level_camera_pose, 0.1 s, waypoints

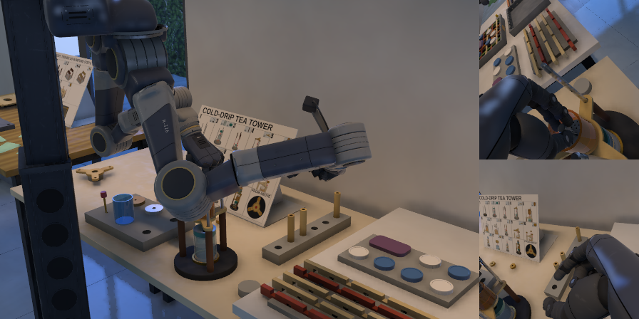R 114 452 1148, -62 64 45, 58 0 81, 13, tips 15 27 124, 16 67 125, 6 43 74, -10 40 66, -21 39 59. L -102 567 1314, 0 100 -1, -69 1 72, 3, tips 16 -36 124, 24 -53 126, 6 -56 125, -10 -43 56, -22 -42 51. Base. Camera 772, -1 35 94, 100 2 0
R529613537438564545558500581013t500500500i500500500m500500500r500500500l500500500 L475642579500600499431501572003t500500500i500500500m500500500r500500500l500500500 B500500500

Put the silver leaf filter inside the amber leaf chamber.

Ri500499500r500499499 L475642579500600499431501572008t500502500i500497500m500497500
